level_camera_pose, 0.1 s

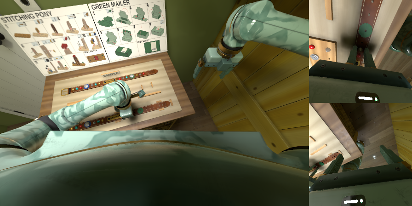R 242 370 298, 0 100 -1, 100 0 -1, 110. L -129 519 175, 0 100 0, 27 0 -96, 21. Base. Camera 1398, 0 91 40, 100 0 0
R560592325500600499600500499110 L468630294500600500527500404021 B500500500

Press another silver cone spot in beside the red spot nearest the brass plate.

R560593325 L468627294
